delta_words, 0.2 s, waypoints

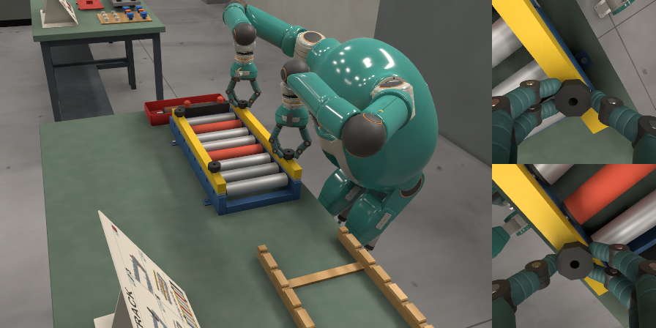R 12 680 1543, 1 100 0, -97 1 24, 24, tips 0 -21 145, 12 21 146, -12 18 146. L 142 679 1205, 1 100 0, 97 -1 -26, 24, tips 0 21 145, 12 -20 145, -12 -20 145. Base. Camera 796, 2 51 86, 100 -3 0

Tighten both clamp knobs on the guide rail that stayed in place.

R left 2 near 2 cw 1 open 1t500499500i500501500m500502500 L up 2 cw 1 open 1t500502500i500498500m500498500 B500499500
